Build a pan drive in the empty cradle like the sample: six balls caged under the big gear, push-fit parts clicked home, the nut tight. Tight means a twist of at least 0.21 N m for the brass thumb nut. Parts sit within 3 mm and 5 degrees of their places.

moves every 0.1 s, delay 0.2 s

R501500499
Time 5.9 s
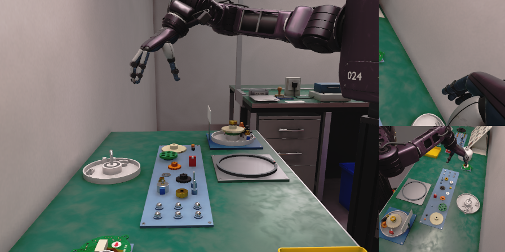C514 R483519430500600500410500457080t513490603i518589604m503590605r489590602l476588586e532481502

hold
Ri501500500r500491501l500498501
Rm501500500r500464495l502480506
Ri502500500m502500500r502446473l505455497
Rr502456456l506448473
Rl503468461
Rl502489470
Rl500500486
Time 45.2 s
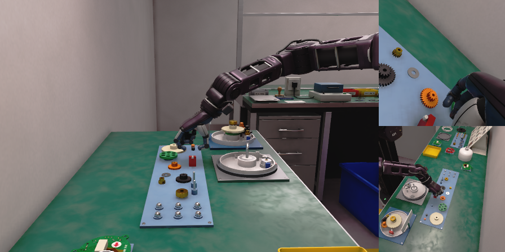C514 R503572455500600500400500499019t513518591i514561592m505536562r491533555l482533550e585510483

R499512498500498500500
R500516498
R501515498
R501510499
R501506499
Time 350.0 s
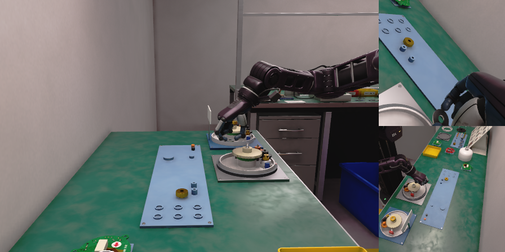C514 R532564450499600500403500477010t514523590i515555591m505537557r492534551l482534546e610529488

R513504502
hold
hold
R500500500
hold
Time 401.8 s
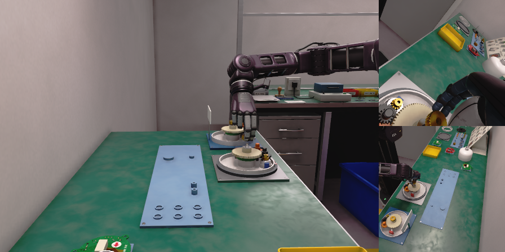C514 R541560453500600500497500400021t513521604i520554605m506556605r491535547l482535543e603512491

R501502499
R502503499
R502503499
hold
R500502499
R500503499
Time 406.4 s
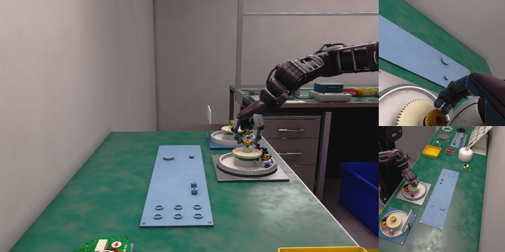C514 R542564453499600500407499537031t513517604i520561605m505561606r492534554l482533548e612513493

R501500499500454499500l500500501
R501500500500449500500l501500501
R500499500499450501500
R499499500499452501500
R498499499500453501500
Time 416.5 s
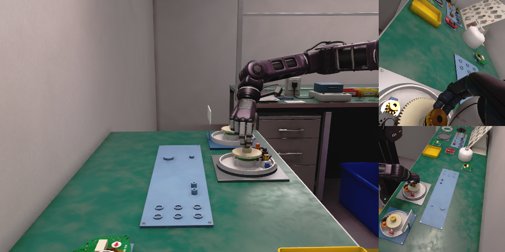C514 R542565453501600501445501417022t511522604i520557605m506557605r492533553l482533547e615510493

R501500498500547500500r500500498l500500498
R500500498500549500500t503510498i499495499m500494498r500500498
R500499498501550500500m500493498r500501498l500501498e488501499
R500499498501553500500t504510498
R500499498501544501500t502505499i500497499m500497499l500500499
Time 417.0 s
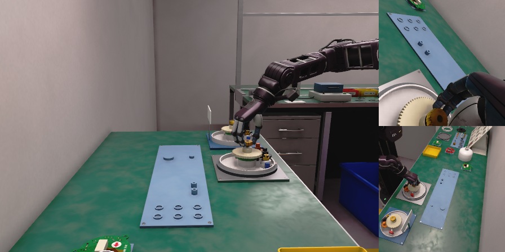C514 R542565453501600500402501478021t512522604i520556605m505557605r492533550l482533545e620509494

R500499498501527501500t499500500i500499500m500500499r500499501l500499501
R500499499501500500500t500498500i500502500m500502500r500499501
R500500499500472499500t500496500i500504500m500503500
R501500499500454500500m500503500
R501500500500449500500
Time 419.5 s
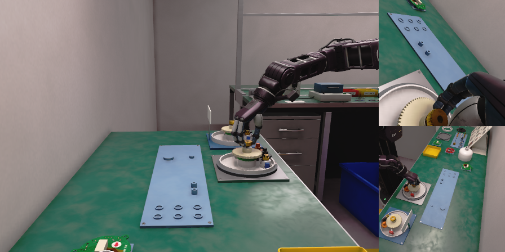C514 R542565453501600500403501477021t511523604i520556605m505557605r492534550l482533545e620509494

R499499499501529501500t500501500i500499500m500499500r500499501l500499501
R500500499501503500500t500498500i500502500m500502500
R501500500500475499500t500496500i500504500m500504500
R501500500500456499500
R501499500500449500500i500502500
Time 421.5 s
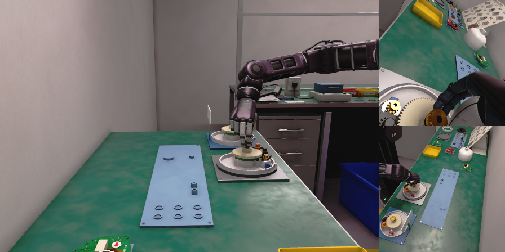C514 R542565453501600501455501411022t513522604i520556605m506557605r492534553l482533548e611510493

R501500498500547500500t502509498i499496499m500494498r500500498
R500500498500548500500r500500498l501501498e501498501
R500499498500549500500t503509498r500501498
R500499499501551500500l500501498
R500499499501546501500t502505499i500498499m500496499r500500499l500500499
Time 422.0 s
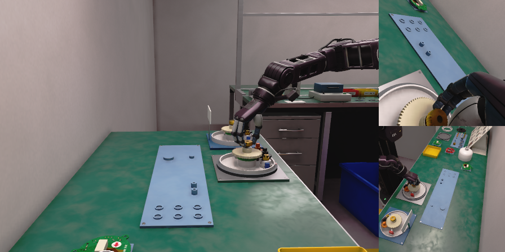C514 R542565453501600500403501476021t512522604i520556605m505557605r492534550l482533545e619509494

R500499499501531501500t500501500i500499500m500499500r500499501l500499501
R500499499501514500500t500498500i500502500m500502500
Rt500496500i500504500m500504500
Rt500497500
hold
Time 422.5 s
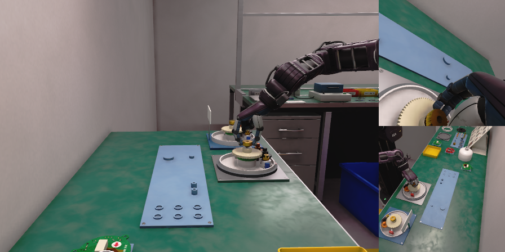C514 R542565453500600499407500537024t512521604i520557605m505558606r492534549l482533545e611511493

Ri500501500r500500502l500500501
Rt501499500
Ri500501500r500501504l500501503
Rr500500503l500500503
R500501499r500501503
R500501499500492501500r500500502
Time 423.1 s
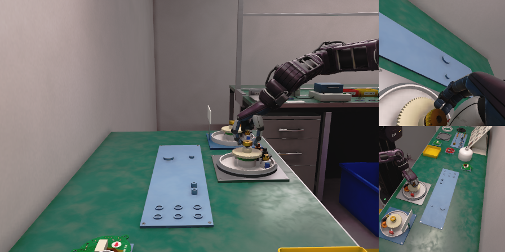C514 R542565453501600500407501537030t512518604i520561605m505561606r492534552l482533546e611511493

R500501498500473500500l500500501
R501500499500456500500
R501499499500449500500
R501499500500449500500
R499499500499452501500
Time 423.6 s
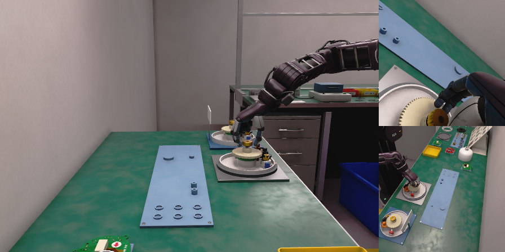C514 R542565452501600500400501506031t513518604i520561605m505561606r492534555l482533549e616510493

R498499500499454501500
R499499499500452501500
R500499498500448500500t500502500i500498500m500497500e475501497
R500499498500446500500t500505500i500496500m500494500
R500499498499446500500i500496500
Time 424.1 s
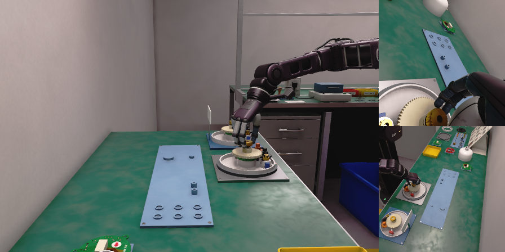C514 R542565453501600501429501430031t513518604i520561605m505561606r492534555l482533549e617509494

R500499498499458500500t500504500i500496500
R501500498500478500500i499500500m500499499
R501500498501507500500t499508498i499499499m500497498r500500498l501500499
R501500499501533500500t499510497i500498499m500497498l501500498
R501499499500549500500t499506499i500499500m500499500r500500497
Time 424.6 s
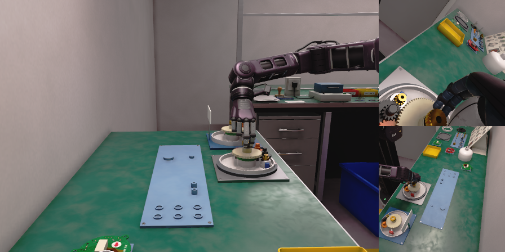C514 R541565453500600500495500400024t514520605i520557605m505556606r492534555l482533549e603511491

R501499499500553501500t501503499i500501500l500500498
R501499498500552501500t502504499i500499500m500497499r500500498l500500498
R501499498500548500500t503505499m500496499r499500498
R501500498500547500500t502506499i500497500r499500498l500500498
R500500498500546500500t503507498m500495498r500500498
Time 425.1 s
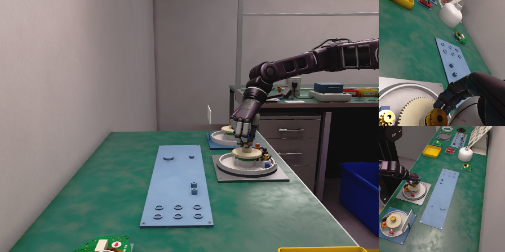C514 R542565453500600501429501430023t512522604i520558605m505557605r492534552l482533547e617509494

R500499498500547500500t503508498i499497499r500501498l500501498e494500500
R500500499500551500500r500501498
R500499499500550501500t502506499i499496499m500495499
R500499499501536501500t500502500i500499500m500498500r500499500l500499500
R500499499501514500500t499499500i500501500m500501500r500499501l500499501
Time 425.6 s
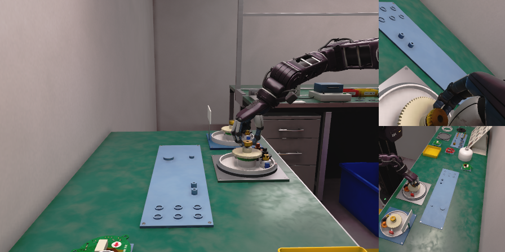C514 R542565453501600500400501504022t512523604i520557605m505557605r492535549l482534544e617509494

R500500499501485499500t500497500i500503500m500503500
R501500499500462499500
R501500500500451500500
R501499500500451500500i500501500m500501500r500500502l500500501
R500499500500452500500t501499500i500501500r500500503l500500502
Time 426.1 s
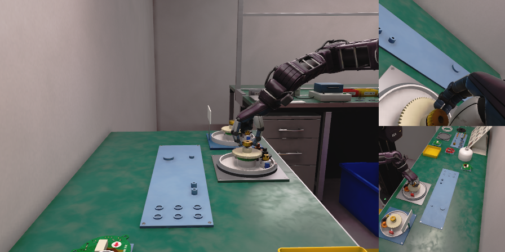C514 R542565452501600500401501511027t512520604i520559605m505560606r492534549l482533545e616509493

R499499499500453500500r500500503l500500503
R498500499500452501500r500500503
R499500499499448500500e478499498
R500500499499446500500t500504501i500496501m500494500r500500503l501500503
R500498498499445500500
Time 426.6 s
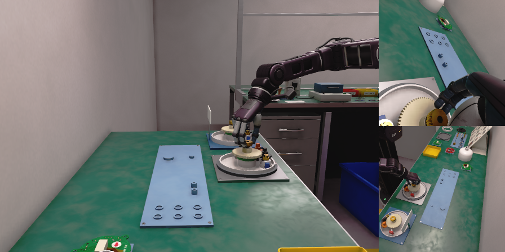C514 R542565453500600501425501434029t512519604i520561605m505561606r492534553l481533548e617508494

R500499497500454500500i500495500
R500499498500471500500t500502499i500499499m500499499
R501500499500498500500t500508498i500498499m500498498r500501498l500500498
R501500499501526500500t499510497i500498499r500500497
R501499499501545500500t499506499i500499500m500499500
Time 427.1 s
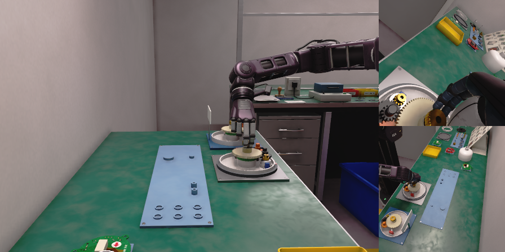C514 R541565453500600500494500400024t513520605i520556605m505556606r492533556l482533550e603510491

R501499498500553501500m500498500r500500498l501500498
R501499498500552501500t502506498i499498499m500497499r500500498
R501499498500549500500t503507498i499497499m500496498r500500498l501500498
R501500498500547500500t503508498m500496498r500500498l500500498
R501499498500546500500t503509498i500496499r500500498
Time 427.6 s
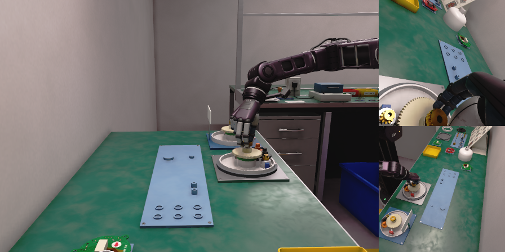C514 R542565453500600501433501426022t511522604i520557605m505557605r492534552l483533547e616508494

R501499498500547500500m500495499r500500498l500500498
R500499499500550500500r500500498e486501499
R499499499500553501500t503508499
R499499499501540501500t501503500i499498500m500497499
R500499499501522500500t500499500i500501500m500501500r500500501l500500501
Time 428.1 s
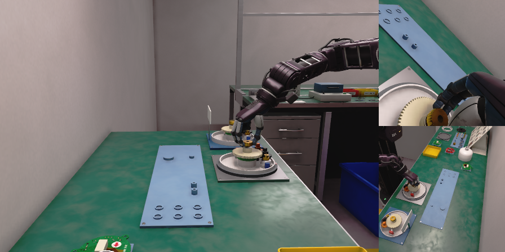C514 R542565453501600500400501499021t511523604i520556605m505557605r492533549l482533545e617508494

R501499499501494499500t500498500i500503500m500503500
R501500499501468499500t501498500i500503500
R501500500500453500500
R501500500500451500500
R500499500500452500500m500501500
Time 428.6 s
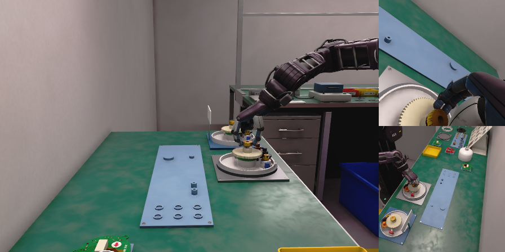C514 R542565452501600500401501516026t511520604i520559605m505560606r492533550l482533545e615509493

R499499500500453500500
R499499500500453500500
R499500499500451501500t500499500i500501500r500500502l500500501
R500500498499448500500t501504500i500496500m500494500r500500506l500500505
R500499498499447500500e467502494
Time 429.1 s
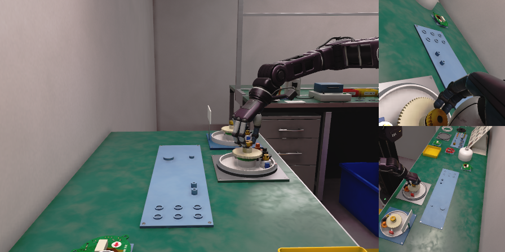C514 R542565453501600501421501438028t512519604i520559605m505561606r492533550l482533545e618508494

R500499498499449500500
R500499498500464500500i500501500m500500499
R501500498500486500500t500508498i499499499m500498498r500501498l500500498
R501500499501515500500t499511497i499498499m500497498r500500497
R501500499501539500500m500497499l501500498
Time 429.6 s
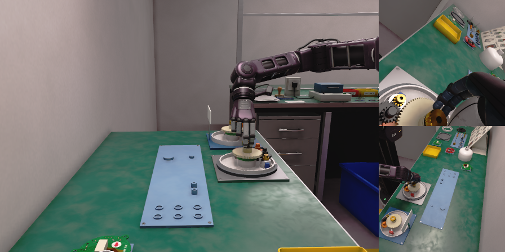C514 R541565453500600500492500400023t513520605i520557605m505556606r492533556l482533550e603509491

R501499499501551500500t500511497i500496499m500496499r500500498l501501498
R501499498500554501500r500500498
R500499498500551501500m500495499r500500498l500500498
R500499498499548500500r500500498l500500498
R500500498500546500500
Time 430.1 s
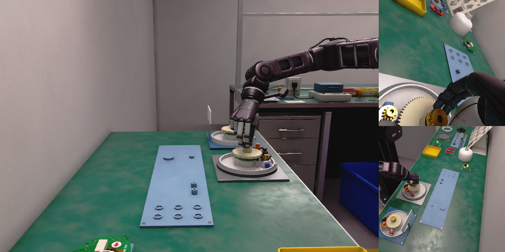C514 R542565453500600501438501422021t511523604i520556604m505557605r492534552l483534547e615508493

R500500498500546500500t503510498r499500498l500500498
R500499499500548500500
R500499499500551500500e479501498
R500499499500547500500t502506499i499498500m500496499
R499499499501530501500t500501500i500499500m500499500
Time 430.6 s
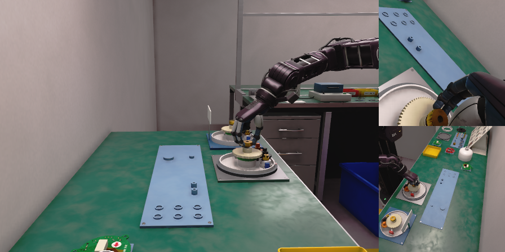C514 R542565453501600500400501492021t511523604i520556604m505557605r492533549l482534544e618508494

R500499499501514500500t500498500i500501500m500501500r500500501l500500501
Rt500497500i500503500m500503500
hold
R500500500
Rt501498500m500501500r500500501l501500501
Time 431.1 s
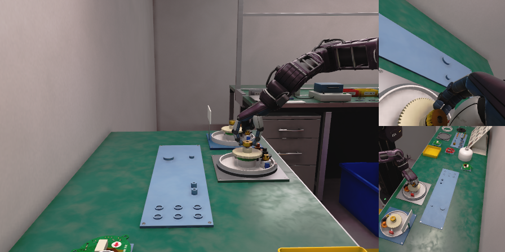C514 R542565452499600500407500537025t510521604i520558605m505559606r492533550l482534545e610509493

Rr500501503l500500501
Rt502498500i500501500l500500501
Rr500501503l500500501
Rr500500502l500500501
R501501500500492500500r500500502l500500501
R501501500500473499500l500500501
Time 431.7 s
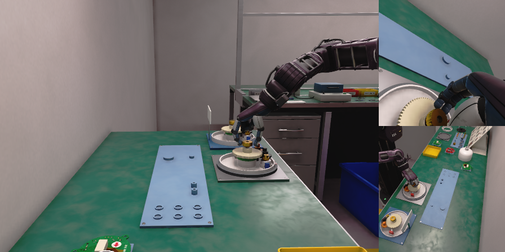C514 R542565453500600500407500537030t512518604i520560605m505561606r492534553l482534546e610509493

R501500500500457499500r500500501l500500501
R500499499500450500500r500500501l500500501
R500499499499451501500l500500501
R499499499499453501500l500500501
R499499500499455501500l501499502
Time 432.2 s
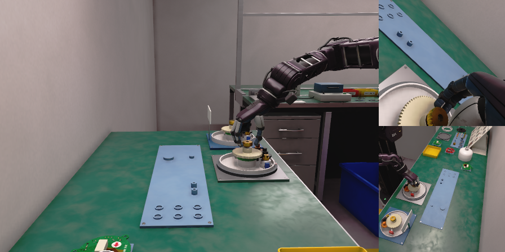C514 R542566453502600501401502489031t512517604i520560605m505561606r492534555l481534548e618508494

R499499499500454500500
R500499499500451500500
R500499498500448500500t500505500i500496500m500494499
R500500498499446500500e462503492
R500499498499456500500
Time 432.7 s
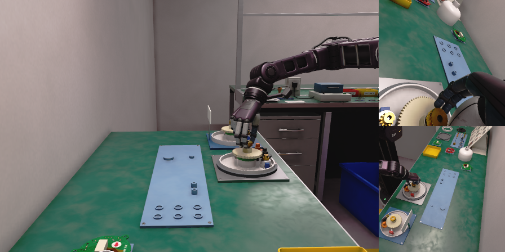C514 R542565453501600501440501420031t512517604i520560605m505561606r492534555l482533550e614508493

R500499498500473501500t500501500i500501500m500499500
R501500499500500501500t500506499i500499500m500498499r500500499l500500499
R501500499501528500500t499506499r500500497l500500498
R501500499501547500500t500505499m500497499
R501499499500554500500i500498500l501500498
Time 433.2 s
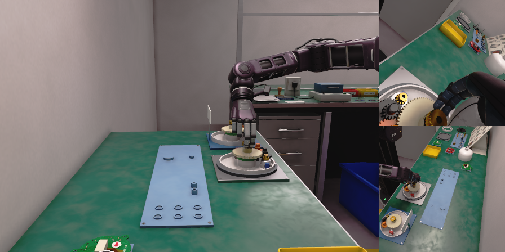C514 R541565453500600500492500400024t513520605i520558605m505557605r492534555l482533550e603509491

R501499499500553501500t503505499m500496499r500500498l501500498
R501499498500549501500t503506499i499497500m500495499r500500498
R501499498500546500500t503508498i499497499r500500498l500500498
R501500498500546500500t503509498i499496499m500494498r500500498
R500500498500547500500t503509498r500500498l500501498
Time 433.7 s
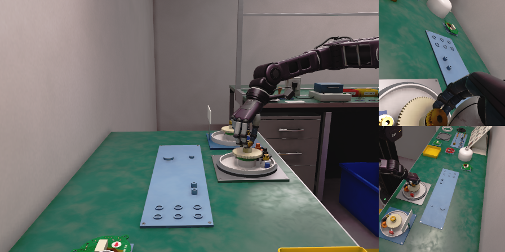C514 R542565453501600501420501440022t512522604i520557605m506557605r492534552l483533547e618507494

R500499498500549501500r500500498e484500498
R500499498501552501500t503507498
R500499498501539501500t501503499i500499499m500498499r500501500
R500499498501520501500t500499500i500501500m500501500r500500501l500499501
R501499499500491500500t500497500i500503500m500503500
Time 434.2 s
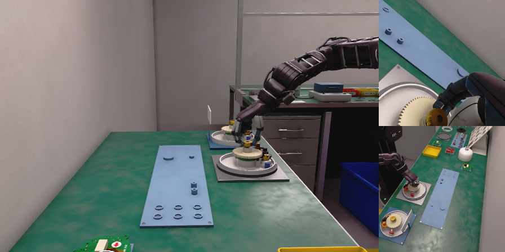C514 R542566453501600500404501526022t512522604i520557605m506557605r492534549l482534544e611508493

R501499499500465500500t500497500i500504500m500503500
R501499500500452500500i500503500
R500500500500451500500m500501500
R499500499500453500500m500501500r500500501l500500501
R499499499500454501500r500500502
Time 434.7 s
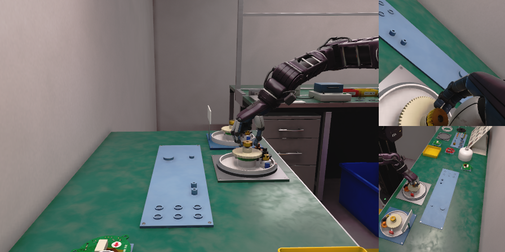C514 R542565453501600500400501497029t512519604i520560605m506560605r492534550l482533545e618508494

R499499499500453501500l500500502
R500499499500451500500t501499500r500500502l500500503
R500500499499449500500t501504500i500496500m500495500r500500504l500500504
R500499498499447500500
R500499498499449500500i500496500m500495500e465501492
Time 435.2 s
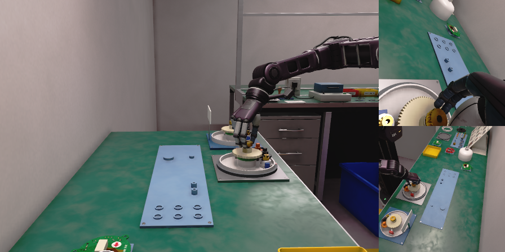C514 R542565453501600501440501420030t512518604i520561605m506561605r492534552l482533548e613508493

R501499498500465500500t500499500i499500500m500499499
R500499498500486500500t500504499i500499500m500498499r500500499l501500499
R501500499501515500500t499509498i500497499m499497498r500500497l501500498
R501500499501539500500t500505499i500499499m500498499
R502500499501551500500i500499500l500500498
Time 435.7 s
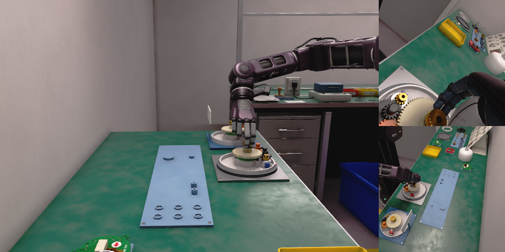C514 R542565453501600500494500400024t513520604i520557605m506557605r492534555l482533550e603508491

R501499499500553501500m500497500r500500498l500500498
R500499499500552501500t502505499i499498500m500496499r500500498
R500499499500548501500i499497499m499495499r500500498l500500498
R501500498500546500500t502507499r500500498
R501500498500546500500i500496499m500494498r500500498l501501498
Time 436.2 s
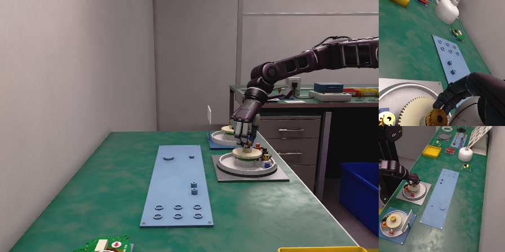C514 R542565453501600501425501433023t512522604i520557605m506557605r492534551l482533547e617507494

R500499499500549500500t502508498
R500499499500552501500r500501498l500501498e479502497
R500499499500547501500t502505499i499498500m500496499r500500499l500500499
R500499499501530501500t500501500i499500500m499499500r500500501l500500501
R500499499501506500500t500498500i500502500m499502500
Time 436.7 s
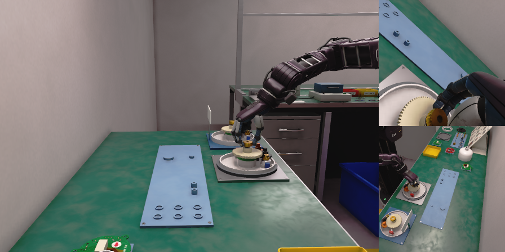C514 R542566453501600500401501510021t512523604i520556605m506557605r492534549l483534544e616508494

R500500499500477499500t500497500i500503500m500503500
R501500499500458499500
R501500500500451500500i500501500
R500499500500451500500t500499500i500501500m500501500r500500502l500499502
R499499500499453500500
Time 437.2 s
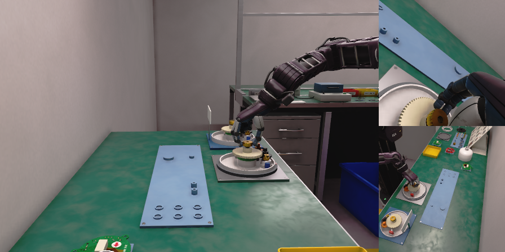C514 R542566453501600500400501506027t512519604i520559605m505560605r492534550l482534545e616508494

R499499499499454500500l500499502
R499499499500453501500t500499500i500501500r500500502
R500499499500450501500l500500501e476500497
R500500498499447500500t501504501i500496500m500495500r499500503l500500503
R500499498499446500500
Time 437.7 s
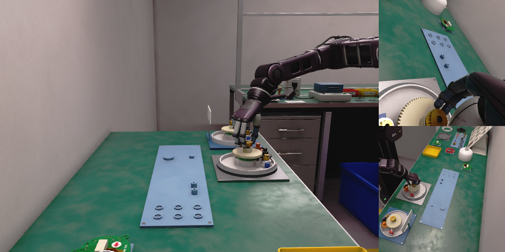C514 R542565453501600501427501432029t512519604i520560605m505561605r492534552l482533547e617507494

R500499498499456500500i500496500m500495500
R500499498500474501500t500502499i500500499m500499499
R501500498501500500500t499507498i500499500m500498499r500500499l500501499
R501500499501528500500t499511497i499497499m500497498r500500497l501500498
R501499499501547500500t499509498i500498500m500498499e534493509
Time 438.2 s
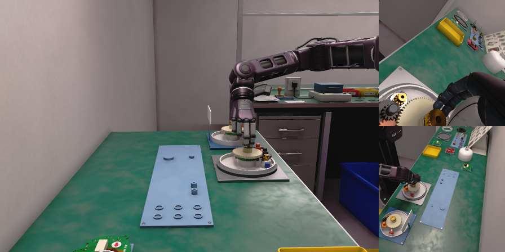C514 R541565453500600500494500400024t514520605i520557605m505557606r491534555l482532550e603508491

R501499499500554500500t501509498i500497499m500495499l501500498
R501499499500552501500t502509498i500496499r500500498l501500498
R501499498500549501500t503509498i499495499m500494498r500500498
R501499498500547500500m500494498r500500498l500500498
R500499498500546500500r500500498l500500498
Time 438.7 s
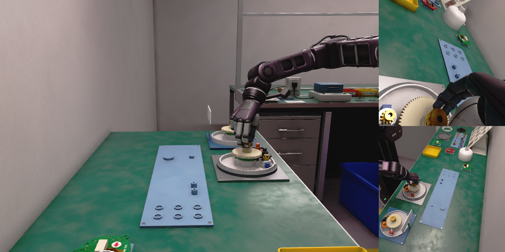C514 R542566453501600501431501427021t511522604i520556605m505557605r491534552l482533547e616506494

R500499498500547500500
R500499498501550501500r500501498l500501498
R500499499501551501500t503508498i499496499m500495498l500500499
R500499499501539501500t501503500i500498500m500498500r500500499e475502496
R500499499500521500500t500499500i500501500m500501500r500499501l500500501
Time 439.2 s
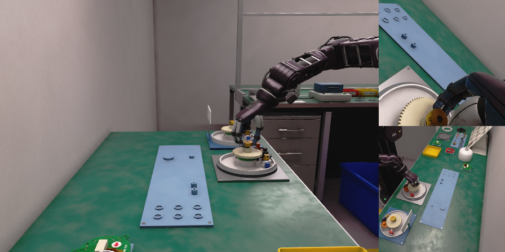C514 R542566453501600500401501510021t511522604i520556605m505557605r492534549l482533544e614508493

Rt500497500i500503500m500503500l500500501
Rt500497500i500504500m500503500
R500500499501501500500
R500500499m500502500r500500501l500500501
Rt501499500r500500502l500500502
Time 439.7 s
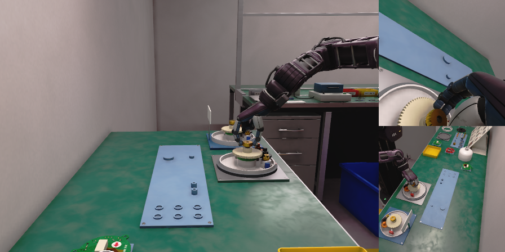C514 R542565453500600499407500537027t511520604i520559605m505560605r492533549l482533545e610508493

Rr500500504l500500503
Rt501499500r500501503
R501500499500491499500i500501500r500501503l500500502
R501501499500472499500r500500502l501500501
R501500500500456500500r500500502l501500501
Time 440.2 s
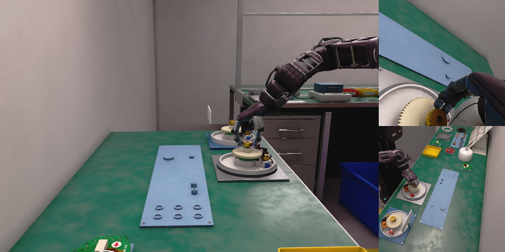C514 R542565453500600500407500537030t512518604i520560605m505561606r492533553l481533548e610508493

R501500500500451500500l501500501
R500499499499452500500l500500501
R499499499499453500500
R498499500499454501500
R499499499500453501500
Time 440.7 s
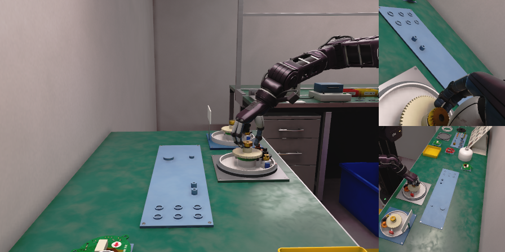C514 R542566453502600500404502472031t512518604i520561605m505562606r492534555l482533550e619507494

R500499499500451501500
R500499498499448500500t500505500i500495500m500494500e469501495
R500499498499446500500
R500499498499455500500t500505500i500495500
R501500498500474500500i500499500m500498499
